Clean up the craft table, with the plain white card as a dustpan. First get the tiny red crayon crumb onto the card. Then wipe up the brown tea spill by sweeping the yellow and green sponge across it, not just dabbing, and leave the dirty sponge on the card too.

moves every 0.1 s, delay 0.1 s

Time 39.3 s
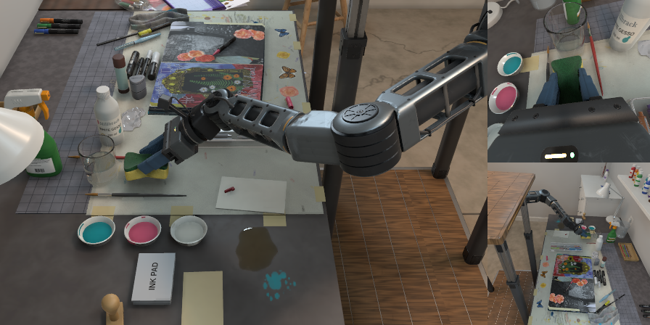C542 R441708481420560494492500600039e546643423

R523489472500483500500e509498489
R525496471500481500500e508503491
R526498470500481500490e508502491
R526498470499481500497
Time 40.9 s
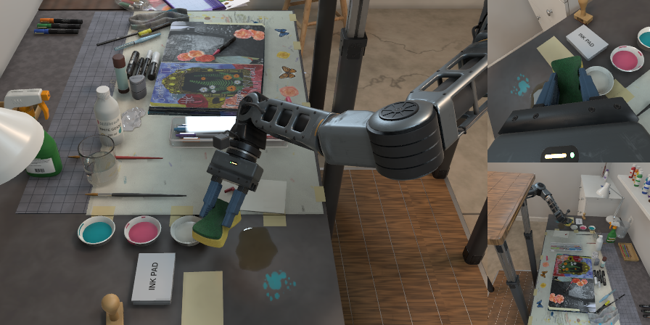C542 R484709431466560428410500543040e556635411

R508529493500494500500e494509506
R503522499
R501515501
R501507501
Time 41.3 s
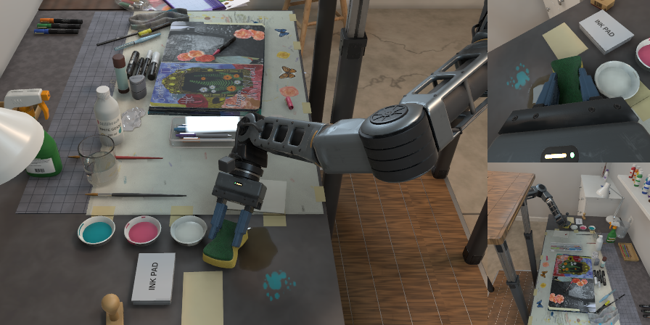C542 R486718429470560426407500538040e555639413

hold
hold
R509501498
R517500494
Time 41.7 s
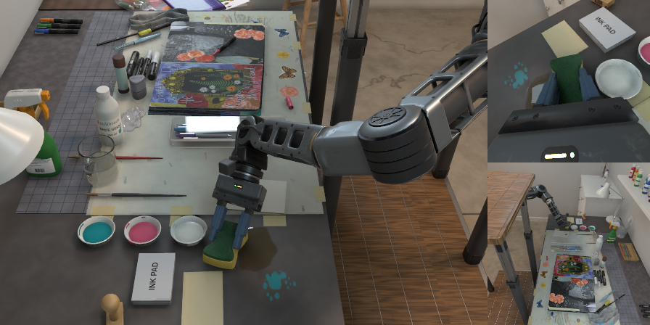C542 R487719429470560426407500538040e555639412

R525500491
R529500489
R531500489
R532500488
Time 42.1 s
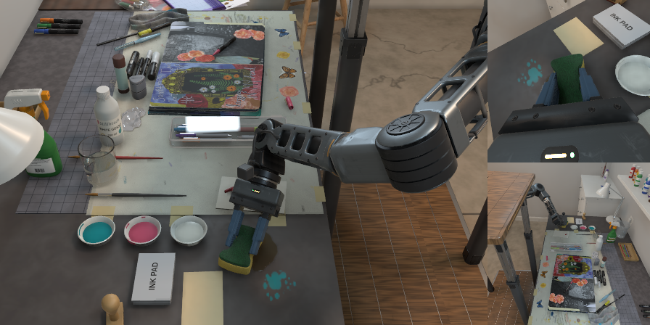C542 R499719424469560426408499538040e562638406

R531500489e519495486
R531500491e518494487
R529500500e512499492
R524500511e505504497
